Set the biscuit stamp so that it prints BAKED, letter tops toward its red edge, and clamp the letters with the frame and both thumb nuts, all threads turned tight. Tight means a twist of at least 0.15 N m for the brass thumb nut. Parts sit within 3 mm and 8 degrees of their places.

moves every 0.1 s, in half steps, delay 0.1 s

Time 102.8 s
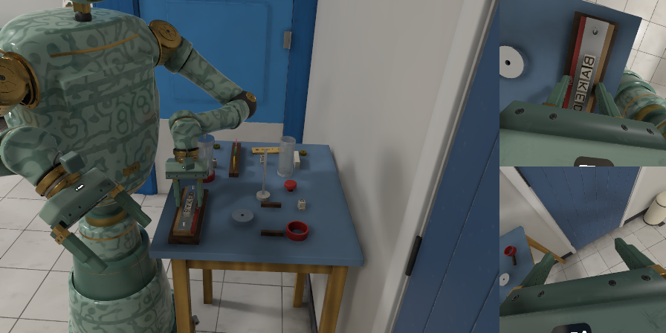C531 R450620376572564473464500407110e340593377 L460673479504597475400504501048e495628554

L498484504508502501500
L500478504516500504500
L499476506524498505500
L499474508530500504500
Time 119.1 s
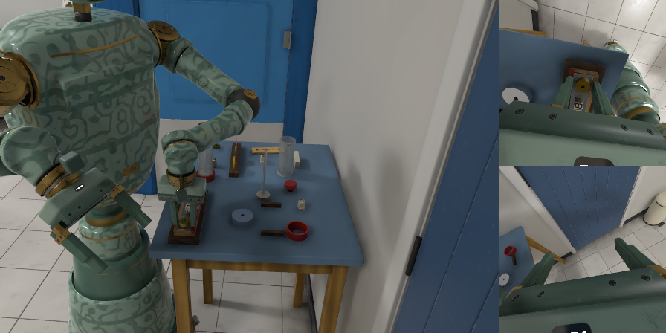C531 R450620376572564473464500407110e340593377 L460672457500600500401500487034e497613520

L500498500500380500500
L500500500500380500500
L500500500500382500500e502490496
L500500500498380500500
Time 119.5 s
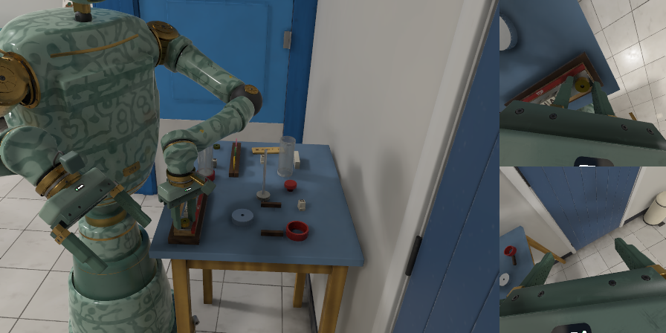C531 R450620376572564473464500407110e340593377 L460672457500600500436500423034e498610518

L500500502498380500500
L500498502500382500500
L500498500500380502500
L498500500498382500500
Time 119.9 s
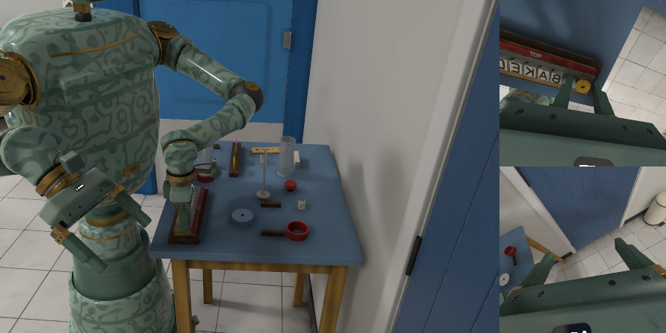C531 R450620376572564473464500407110e340593377 L460672457500600500517500401034e499607518

L500500500498380500500e502490496
L500498502500382500500
L500498502500380502500
L500500500498380500500
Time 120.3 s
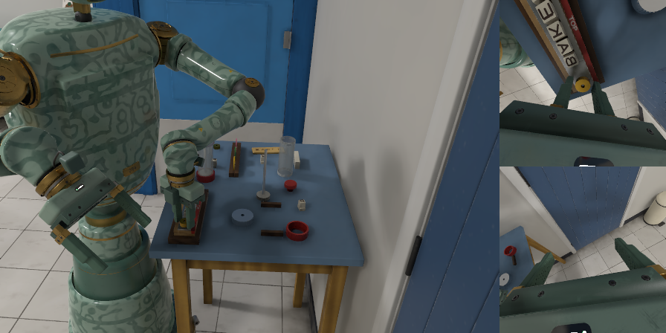C531 R450620376572564473464500407110e340593377 L460672457500600500585500448034e499605517

L500500500498380500500
L500500500498382500500
L500500502500382502500e500490496
L500498502500380502500
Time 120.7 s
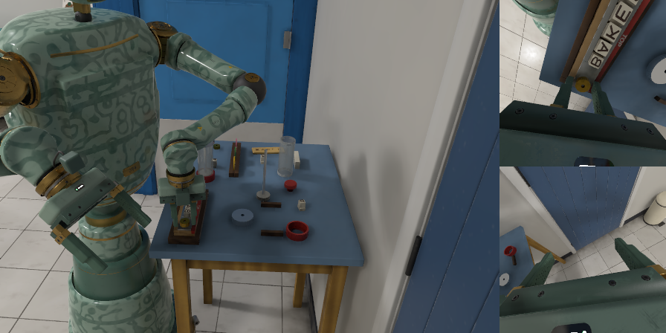C531 R450620376572564473464500407110e340593377 L460672457501600500595500530034e500601515

L500498500498380500500
L498500500498386500500
L498500500500428500500
L500498502500472500500
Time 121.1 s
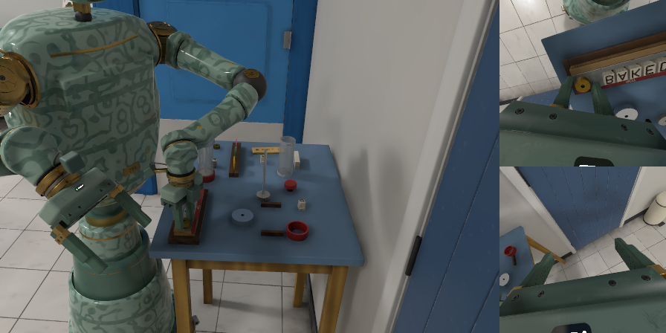C531 R450620376572564473464500407110e340593377 L460672457500600500541500591034e500598514

hold
hold
L498500500500502500466
hold
